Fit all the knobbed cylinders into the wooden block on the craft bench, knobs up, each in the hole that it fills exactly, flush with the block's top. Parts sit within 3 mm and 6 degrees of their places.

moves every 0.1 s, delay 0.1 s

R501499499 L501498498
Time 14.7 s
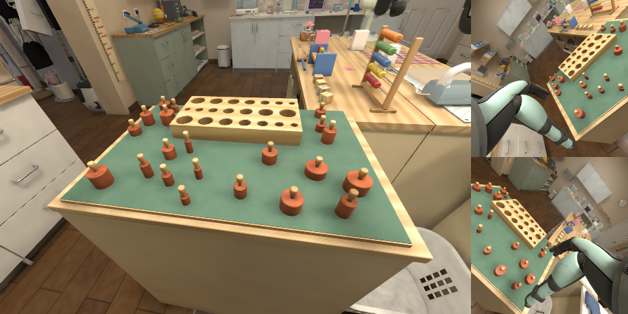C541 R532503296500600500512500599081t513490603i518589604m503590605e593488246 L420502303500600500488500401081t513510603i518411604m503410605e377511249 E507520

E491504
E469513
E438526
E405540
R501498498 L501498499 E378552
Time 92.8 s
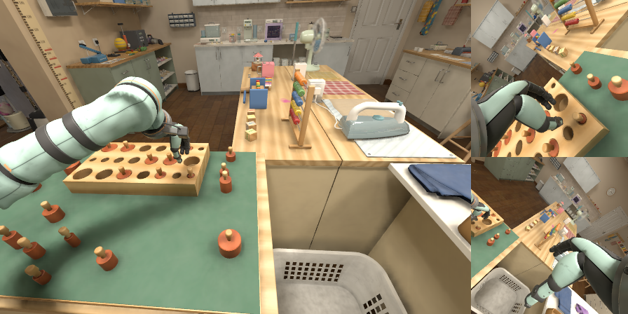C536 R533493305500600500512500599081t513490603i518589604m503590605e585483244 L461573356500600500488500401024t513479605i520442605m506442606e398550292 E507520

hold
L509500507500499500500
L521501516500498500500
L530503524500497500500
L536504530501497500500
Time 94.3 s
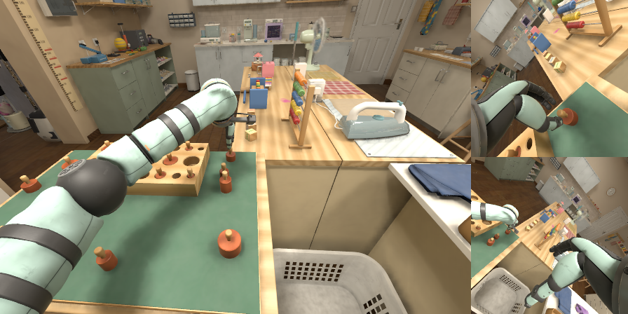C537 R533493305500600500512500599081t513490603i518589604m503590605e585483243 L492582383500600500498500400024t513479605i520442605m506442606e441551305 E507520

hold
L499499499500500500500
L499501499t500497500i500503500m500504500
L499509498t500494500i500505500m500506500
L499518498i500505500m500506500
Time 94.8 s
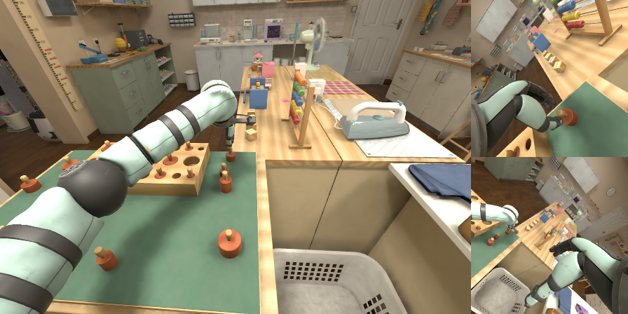C536 R533493305500600500512500599081t513490603i518589604m503590605e585483244 L491584383500600500498500400019t513476605i520444605m506445606e441553305 E507520

L499516498t500495500i500505500m500506500
L500510498t500495500i500505500m500506500
L500503499t500496500i500506500m500506500
Lt500495500i500506500m500506500
L499498498t500495500i500506500m500506500
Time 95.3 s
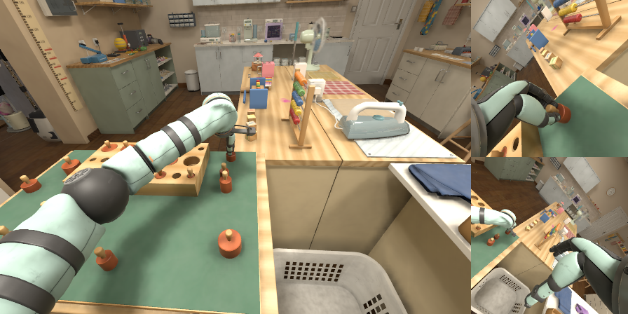C537 R533493305500600500512500599081t513490603i518589604m503590605e585483243 L491589383500600500498500400005t513470605i520452606m506454606e441556305 E507520

L499496498t500497499i500502499m500502499
L498485498t501494497i499503498m500502498
L494471499500499500500
L482462499500498500500t501492498i499505499m499504499
L469462499500496500500i499506499
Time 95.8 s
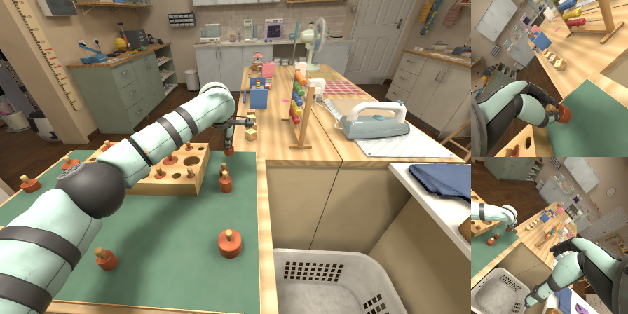C537 R533493305500600500512500599081t513490603i518589604m503590605e585483243 L486577383500600500500500400002t513469604i521453606m505456606e438551305 E507520

L457470500500494500500
L450480500500494500500
L446488501500493500500e469495495
L446492501500493500500e470496494
L446494501500493500500e473497494
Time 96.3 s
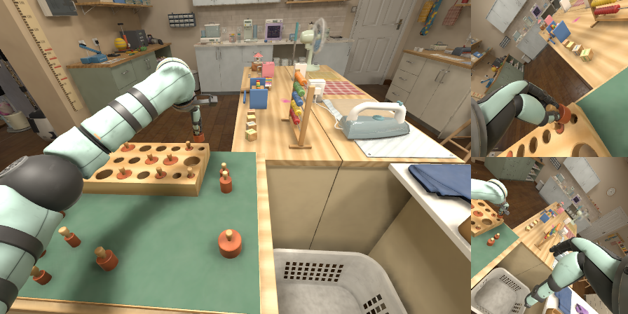C536 R533493305500600500512500599081t513490603i518589604m503590605e585483244 L458569385500600500512500401001t513469605i521453606m505457606e421547302 E507520

L448496501499493500500
L453498500500494500500
L460503500500494500500
L469508500500495501500
L478511499500497501500
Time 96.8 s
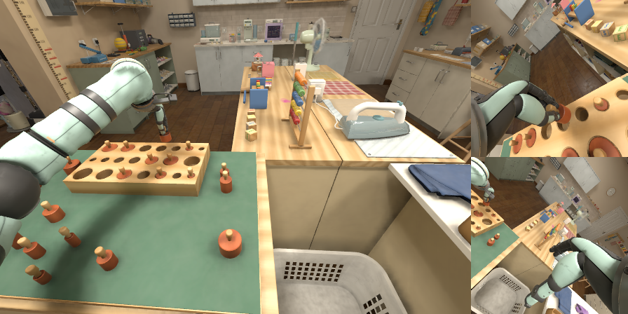C536 R533493305500600500512500599081t513490603i518589604m503590605e586483244 L437571386500600500522500403001t513469605i521453606m505457606e410548298 E507520

L488511499
L495510499
L500505498
hold
hold
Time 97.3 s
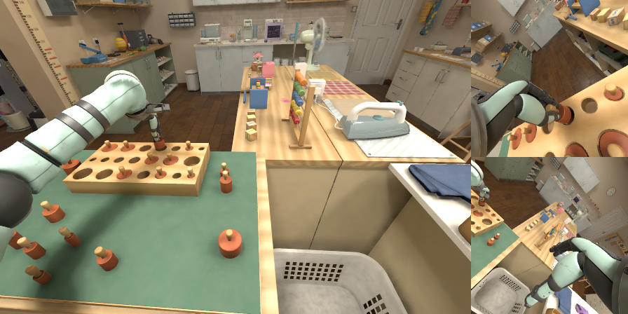C536 R533493305500600500512500599081t513490603i518589604m503590605e585483244 L433576386500600500523500403001t513469605i521453606m505457606e407550297 E507520

hold
L501498499i498506498m501501499
hold
L500500499
L500502500
L500502500
L500502499
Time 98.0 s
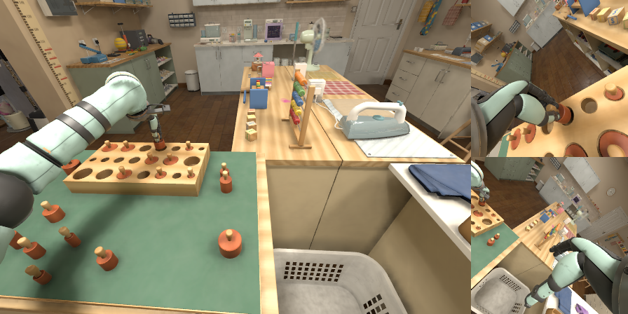C536 R533493305500600500512500599081t513490603i518589604m503590605e585483244 L433577386500600500523500403001t513469605i520453606m506457606e408551297 E507520

L500505498
L500509498
L500512498
L500513498
L500507498
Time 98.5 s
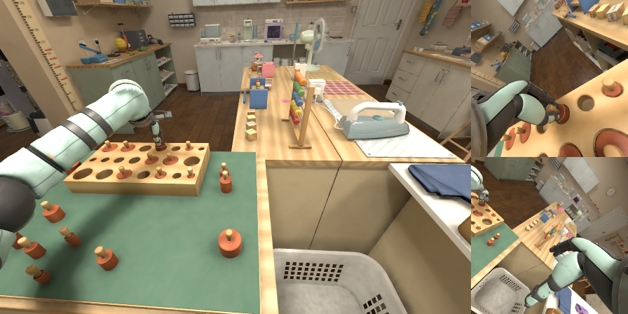C537 R533493305500600500512500599081t513490603i518589604m503590605e585483244 L433583386500600500523500403001t513469605i520453606m506457606e406554297 E507520

hold
hold
Lt500496499i499503499m500501500
Lt500501500i500501500m500501500
Li500499500m500499500
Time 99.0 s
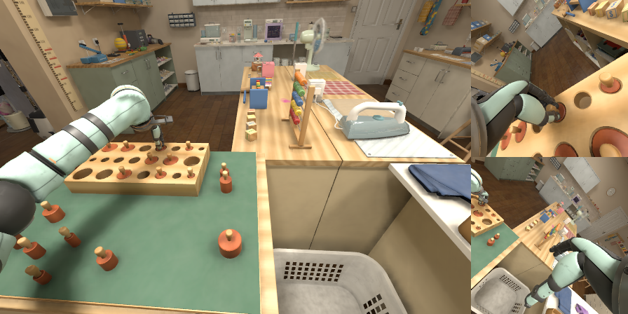C536 R533493305500600500512500599081t513490603i518589604m503590605e585483244 L433584386500600500523500403002t513469605i520453606m506457606e406554297 E507520

L500498499500501500500t500501500i500498500m500498500
Lt500502500i500497500m500497500
L501497499500501500500t500503500i500497500m500497500
L501495498t500508499i500491499m500488499
L500491498t500509499i499491499m500487499
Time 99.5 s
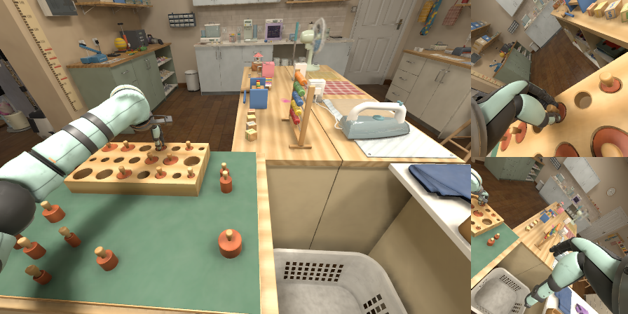C536 R533493305500600500512500599081t513490603i518589604m503590605e585483244 L433583386500600500522500402009t513473605i521449606m506453606e406554297 E507520

L500481498t500506500m500491500
L502473497500501500500t500502500i500498500
L507473490500506500500
L512476482500510500500
L515483475500514500500
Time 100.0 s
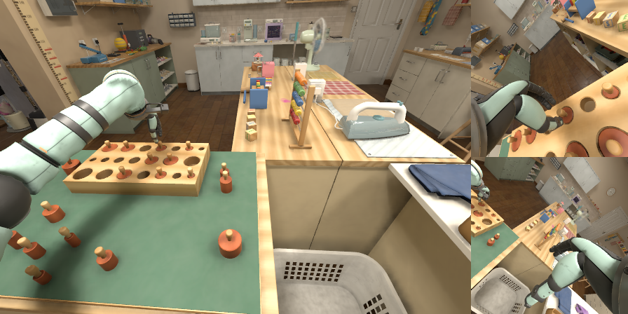C536 R533493305500600500512500599081t513490603i518589604m503590605e585483244 L435573383500600500516500401025t513479604i520442605m506442606e404549296 E507520

L518491472500516500500m499500500
L517497474500515500500
L514502478499513500500
L509506486499508499500
L504507493
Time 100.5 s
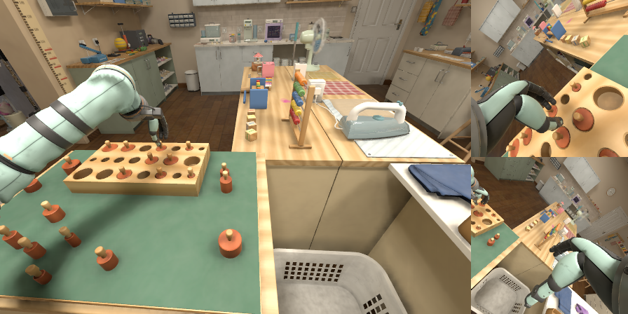C536 R533493305500600500512500599081t513490603i518589604m503590605e585483244 L443571371499600501491501400024t513479604i520442605m505442606e397551292 E507520

L502504497499501500500
hold
hold
hold
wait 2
L502499499
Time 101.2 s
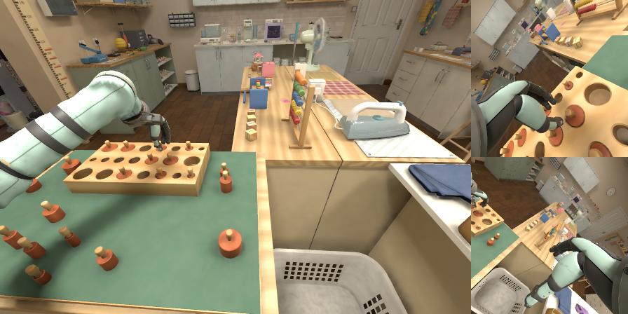C536 R533493305500600500512500599081t513490603i518589604m503590605e585483244 L444573370500600500489500401024t513479604i520442605m505442606e397552291 E507520

hold
L501498499
hold
L501498499
R501498498 L501497499
R501493497e499495499 L501491498501500500500e502494499
R500484495501500500500e498486496 L500482497e503485497
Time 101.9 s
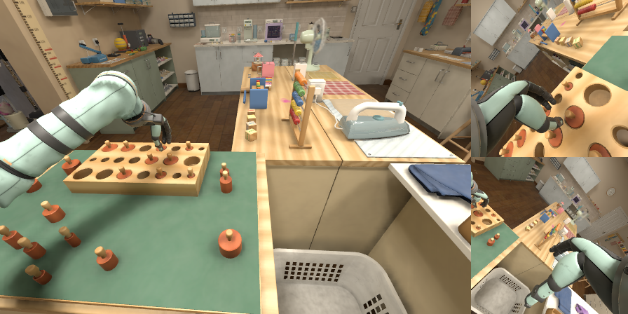C536 R534493305500600500512500599081t513490603i518589604m503590605e585483243 L444573370500600500489500401024t513479604i520442605m505442606e397551291 E507520

R499476494e497478494 L500474496501500500500e506478496
R500472495e495475494 L500471496e508477496
R501473498e494476496 L500473498e509478497
R502479501e496479498 L501479500e510481498
R502483503e498481499 L501483501e509483497
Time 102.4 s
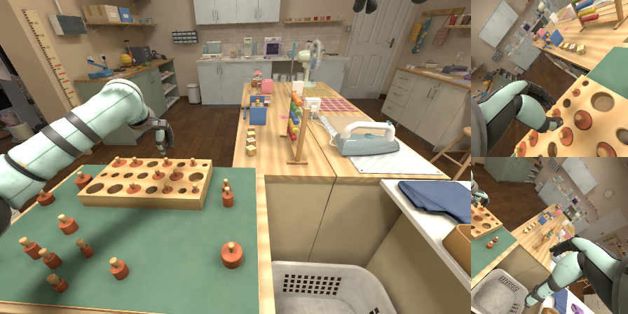C533 R534494312500600501512499599081t513490603i518589604m503590605e584484247 L445573378500600501489501401024t513479604i520442605m505442606e402552298 E507520

R501484503e498481499 L501486501e509484497
R501489502e500482500 L501490500500500500500e509487497
R501497501500500500500 L500497499e507496500
L501500499500500500500
hold
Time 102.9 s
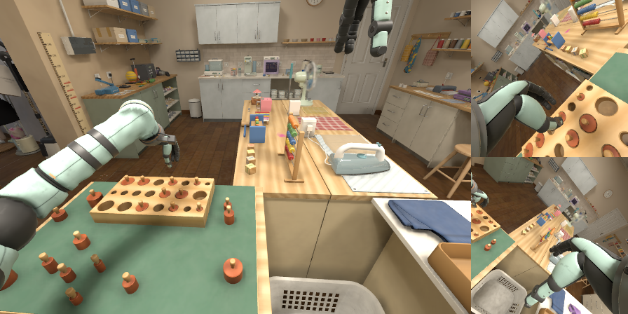C530 R536500320500600500513500599081t513490603i518589604m503590605e585488253 L446580385500600500489500401024t513479604i520442605m505442606e405558303 E507520

L501497500500500500500
hold
L498497495500502500500
L492501485500507500500
L486505475500513500500
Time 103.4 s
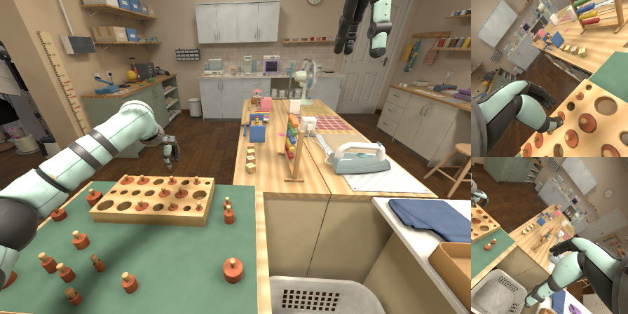C530 R536500319500600500513500599081t513490603i518589604m503590605e585487252 L446580384500600500486500401024t513479604i520442605m505442606e402558300 E507520

L482507470500517500500
L480508468500518500500
L480508466500519500500
L481508466499519500500
L481508466499519500500
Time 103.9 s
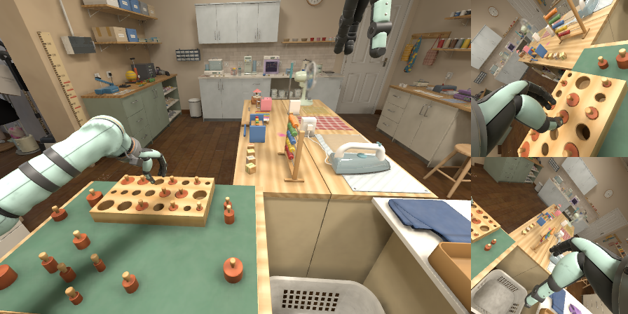C530 R536500319500600500512500599081t513490603i518589604m503590605e585487252 L436585367499600501455501411024t513479604i520442605m505442606e385562286 E507520

L480509466499520499500
L480509466499520499500
L480508467499519500500
L481508467499519500500
L481509466499519500500
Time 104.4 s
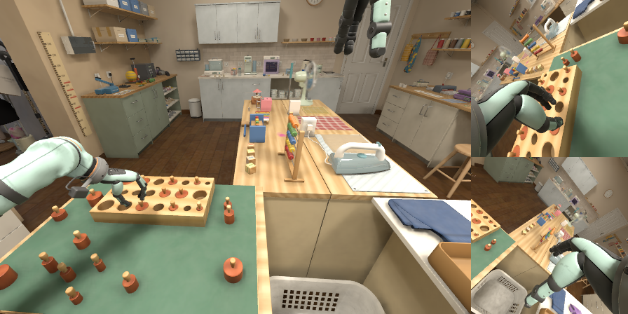C530 R536500319500600500512500599081t513490603i518589604m503590605e585488252 L425591350500600501426501432024t513479604i520442605m505442606e374562270 E507520

L480510466499519500500
L481510466499519500500
L481511466499519500500e492503479
L481513468499518501500
L484514473499515500500
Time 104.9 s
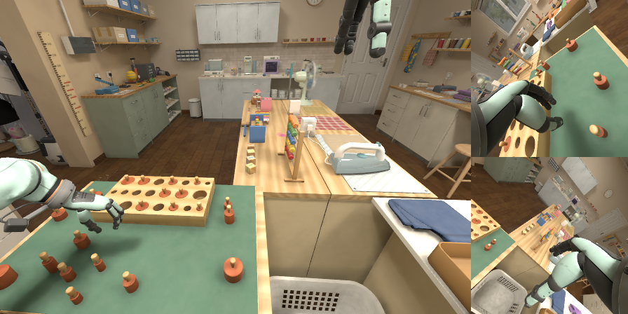C530 R536500320500600500512500599081t513490603i518589604m503590605e585488253 L414597332500600501407501462024t513479604i520442605m505442606e368562256 E507520

L489513479499512500500
L494512487499507501500
L497510494499503501500
hold
L501500498
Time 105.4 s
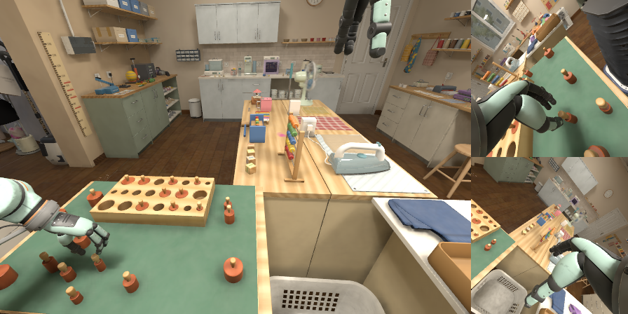C530 R536500320500600500513500599081t513490603i518589604m503590605e585488253 L409605325500600500403500476024t513479604i520442605m505442606e367565252 E507520

L501498498
hold
L500500499t500497500i500504500m500504500
L500510499t500495500i500506500m500506500
L500519499i500506500m500506500
L500516498t500496500i500506500m500506500
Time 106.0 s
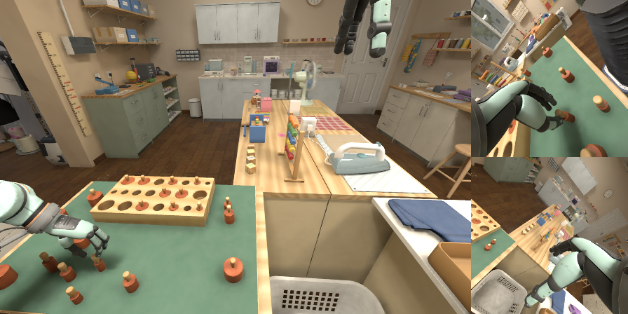C530 R536500320500600500513500599081t513490603i518589604m503590605e585488253 L409608325500600500403500476017t513476604i520447606m505446606e367568252 E507520

L501509498t500496500i500506500m500506500
Lt500496500i500506500m500506500
L501499499t500496500i500506499m500506499
Lt500496500i500506499m500506499
L501496500t500499500i499503500m500501500
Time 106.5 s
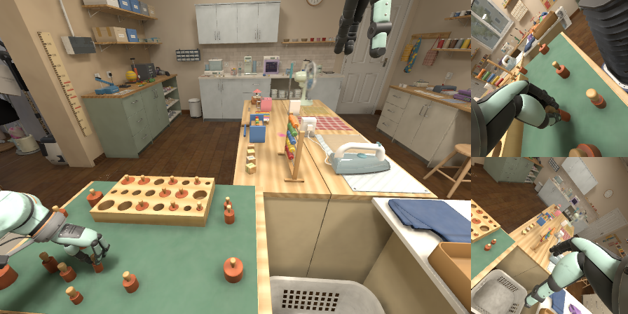C530 R536500320500600500513500599081t513490603i518589604m503590605e585488253 L409612325500600500403500476003t513471605i521456605m505455606e367569252 E507520

L499487505500498500500t500495498i499501499m500502498
L496479511500494500500t500494498i499501499
L492479522500489500500t500493498i499503499m500504499
L489482531500485500500
L488485535501483500500i499504499
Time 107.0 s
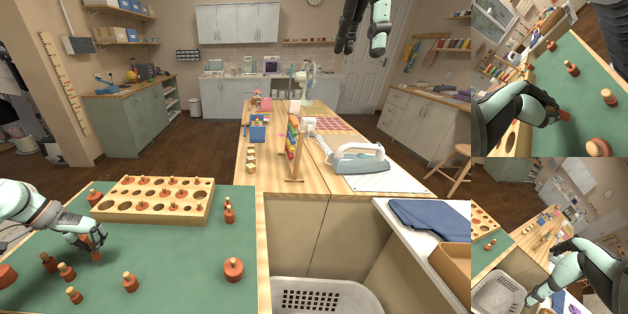C530 R536500320501600500513500599081t513490603i518589604m503590605e585488253 L405604334500600499408500462002t513470604i520456606m505456606e369566258 E507520

L488488536501482500500
L488490536501482500500
L488490535501482501500
L488490535501482501500
L488491536501482501500
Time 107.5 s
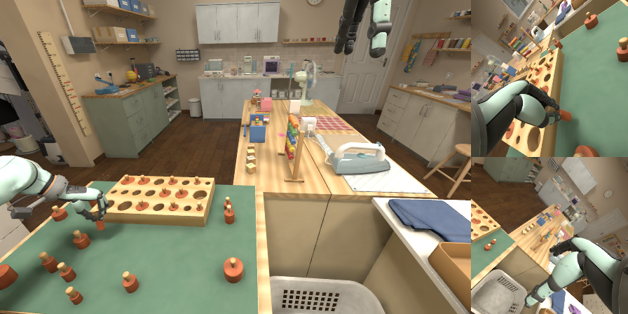C530 R536500319501600500513500599081t513490603i518589604m503590605e585488252 L399600352501600499423500436002t513470604i520456606m505456606e374566270 E507520

L488492536501482501500
L488491536501483501500
L488491535501483501500
L488492535501482501500
L488494534501483501500
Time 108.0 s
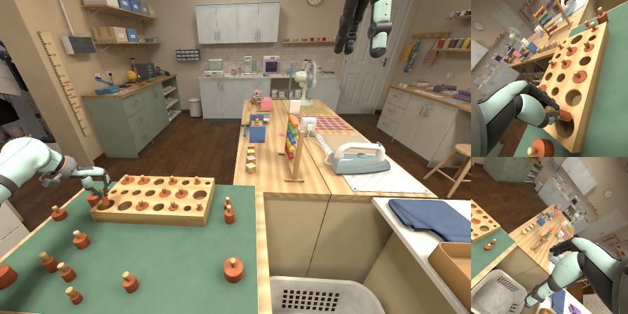C530 R536500319501600500513500599081t513490603i518589604m503590605e585487252 L391596373501600499448499415001t513470604i520456606m505456606e385564285 E507520

L489496532501484501500
L491500527502486502500
L494503520501489502500
L497506511501494502500
L499506504501497501500
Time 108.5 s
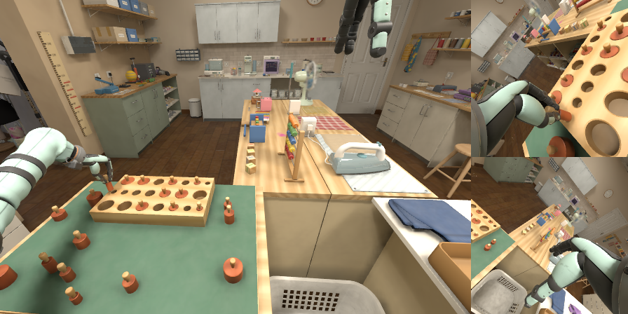C530 R536500319501600500513500599081t513490603i518589604m503590605e585487252 L386597388501600499470500405001t513470604i520456606m505456606e398560297 E507520

L500503499
hold
hold
L502498498500500501500
hold
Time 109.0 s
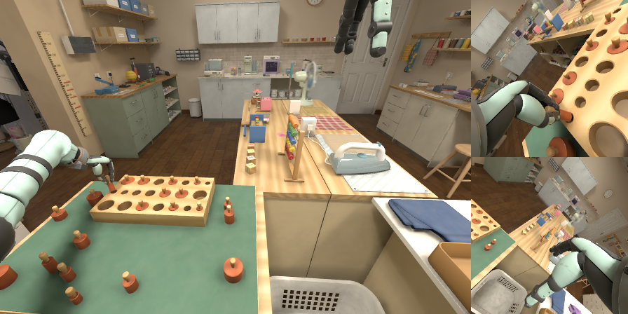C530 R536500319501600500512500599081t513490603i518589604m503590605e585487252 L386599389500600500472500404001t513470604i520456606m505456606e398561297 E507520

hold
hold
hold
L501498497
hold
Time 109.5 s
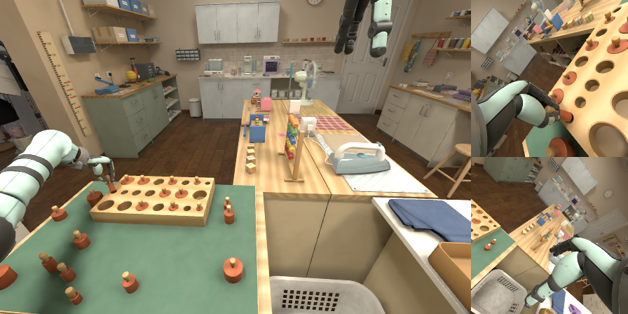C530 R536500319501600500513500599081t513490603i518589604m503590605e585487252 L386599388500600500472500404001t513470604i520456606m505457606e398561297 E507520

L502498497
hold
hold
L501498498
L500499500
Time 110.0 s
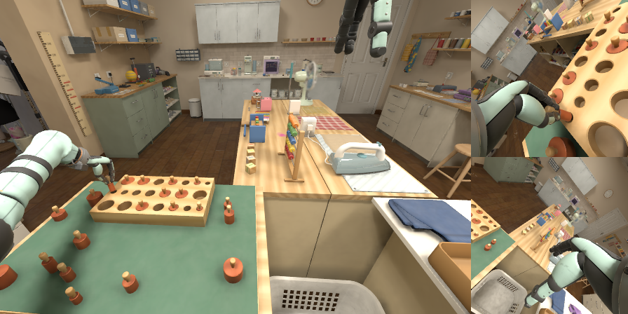C530 R536500319501600500513500599081t513490603i518589604m503590605e585487252 L386599388500600500472500404001t513470604i520456606m505457606e398561297 E507520

L499501502
L500503501
L502503498
L503507496
L503512494
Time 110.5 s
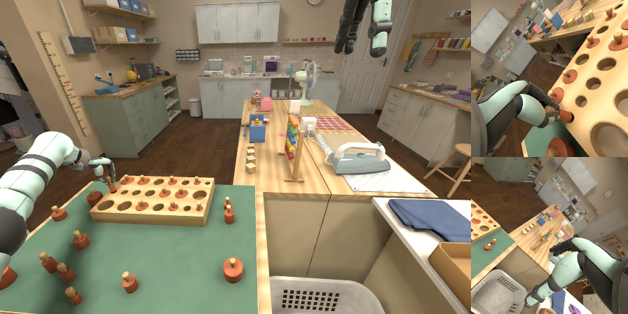C530 R536500319500600500513500599081t513490603i518589604m503590605e585487252 L385601389500600500472500404001t513470604i520456606m505457606e400561299 E507520

L503516493t502494498
L503516494
L503510495
hold
hold
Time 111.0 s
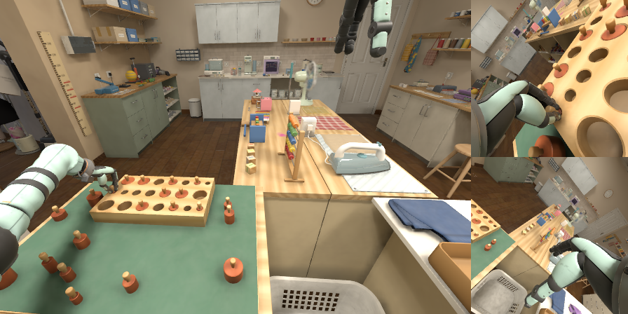C530 R536500319500600500513500599081t513490603i518589604m503590605e585487252 L386609388500600500472500404001t514470604i520456606m505457605e397566296 E507520

Lt499494498m500501499
Lt499495499i499502499
Lt500498500i500501500m500501500
Lt500501500i500499500m500500501
L502499498500499500500t500502500i500499500m500499500
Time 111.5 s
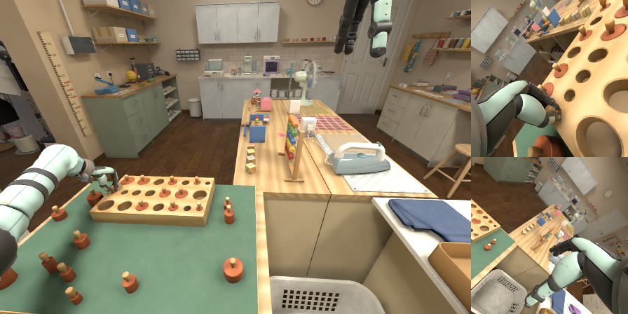C530 R536500319500600500513500599081t513490603i518589604m503590605e585487252 L386609388500600500472500404002t514470605i520455606m505457605e397566296 E507520

Lt500502500i500498500m500498500
L501498498t500503500i500497500m500497500
Lt500507500i501491500m500492500
L502495498500499500500t499512500i500487499m500484500
L502491498i499485499
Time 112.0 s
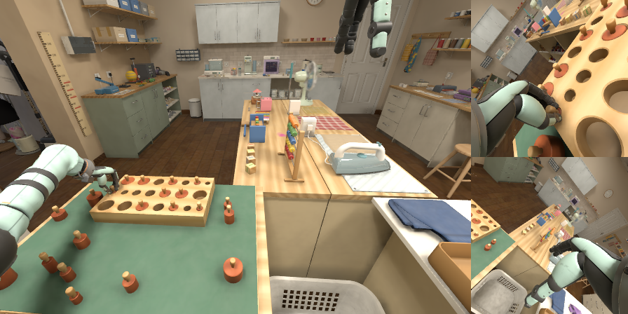C530 R536500319500600500513500599081t513490603i518589604m503590605e585487252 L386608388500600500473500404017t514478605i521447605m505448605e397566296 E507520

L501482498t499504500i499493500m500493500
L499474497500499500500t500498500i500499500m500499500
L491476492500496500500i500503500m500502500
L480483487500492500500t500497500i500502500
L466492481500487500500
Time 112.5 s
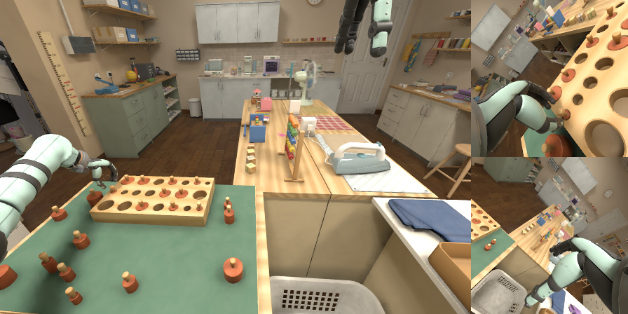C530 R536500319500600500513500599081t513490603i518589604m503590605e585487252 L383599386500600500478500403026t513480605i520442605m505442605e392563293 E507520

L457499477500484500500
L455503475501483500500
L457504476501484500500
L461505478500485500500
L466506481500487500500
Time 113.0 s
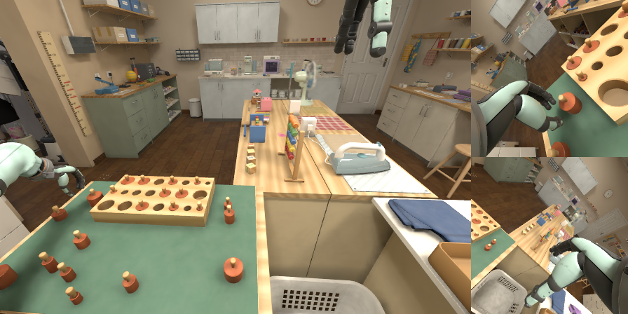C530 R536500319501600500512500599081t513490603i518589604m503590605e585488252 L360601375500600500507500400024t513479605i520442605m505443605e381563281 E507520

L473507485500490500500e495498493
L479507488500492501500
L487508492500495501500
L494507495500497500500
L499503497
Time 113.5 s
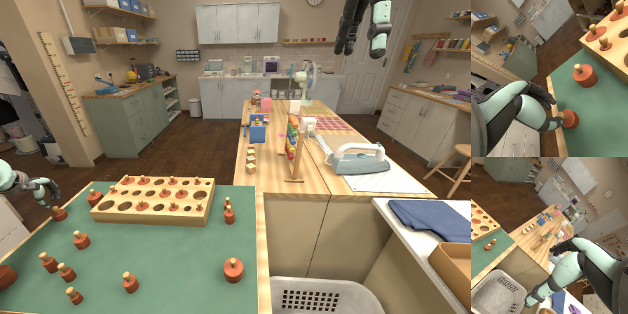C530 R536500320501600500513500599081t513490603i518589604m503590605e585488252 L347606369500600500523500403024t513479605i520442605m505443605e379564278 E507520

hold
hold
hold
hold
L501498499e504508505
Le506513506
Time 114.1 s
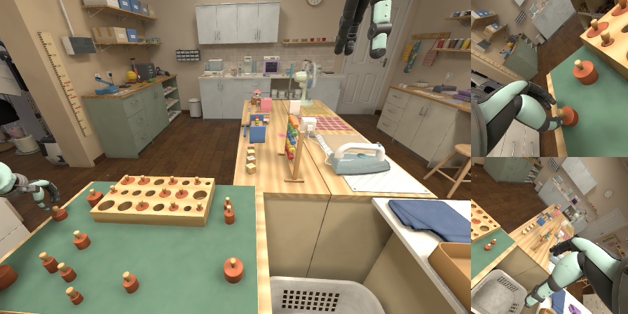C530 R536500319500600500512500599081t513490603i518589604m503590605e585488252 L347607369500600500523500403024t513479605i520442605m505443605e379565278 E507520

Le506513506
Le506511505
hold
hold
hold
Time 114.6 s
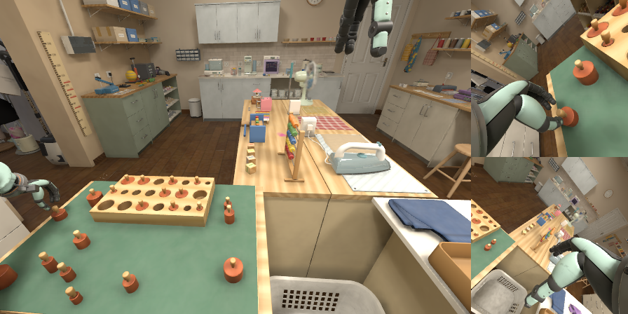C530 R536500319501600500513500599081t513490603i518589604m503590605e585488252 L347607369500600500523500403024t513479605i520442605m505443605e381569279 E507520

L501509498t500495500i500504500m500505500
L501518498
L501516498t500495500i500504500m500505500
L500509498t500495500i500504500m500505500
L501503498t500495500i500504500m500505500
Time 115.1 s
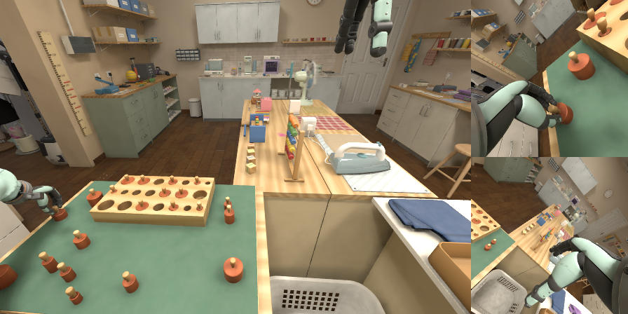C530 R536500319501600500513500599081t513490603i518589604m503590605e585488252 L347614368500600500523500403013t513473605i520447605m505449605e381572279 E507520

Lt500495500i500504500m500505500
Lt500495500i500505500m500505500
L501495499t499495500i500505500m500505500
L502484500t499500500i500499500m500505500
L506471501t500495498i499502499m500501499
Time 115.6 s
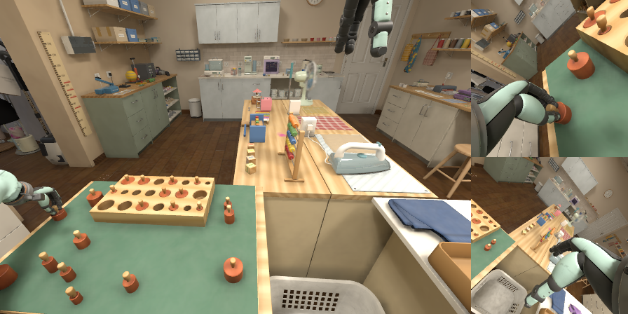C530 R536500319501600500513500599081t513490603i518589604m503590605e585488252 L347612369500600500523500403003t512469605i520451606m505455606e381571279 E507520

L517462504t501493497
L528459509t501495498m500499499
L539468514t501495499i499504499m500501499
L547479518m500502499
L550489520t501495499i499505499
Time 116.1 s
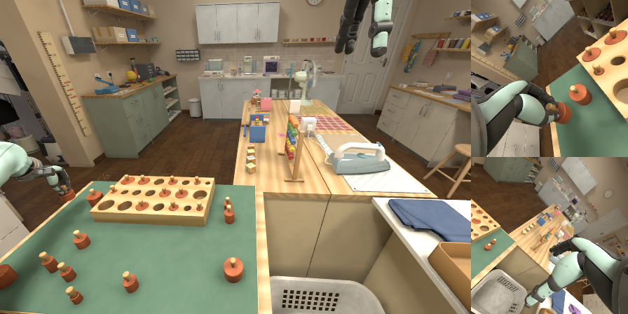C530 R536500319501600500513500599081t513490603i518589604m503590605e585488252 L363595376500600500524500403002t513467604i520450606m505455605e383567282 E507520

L551495521
L551496520
L551496520t501494498
L551496520
L551496520
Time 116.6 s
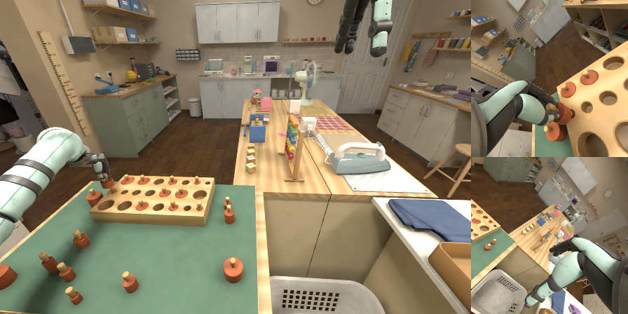C530 R536500319501600500513500599081t513490603i518589604m503590605e585487252 L391594387500600500524500403002t513467605i520451606m505455605e394568293 E507520

L551497520
L549498519
L545500517
L539503514
L531506510
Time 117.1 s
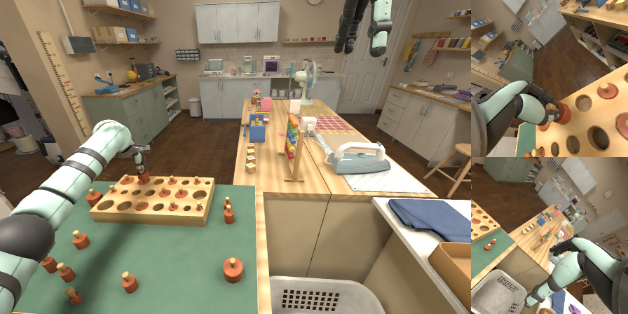C530 R536500319501600500513500599081t513490603i518589604m503590605e585487252 L416595398500600500523500403002t513467604i520451606m505455605e410566303 E507520

L523509508
L513510504
L505509500
L501505498
hold
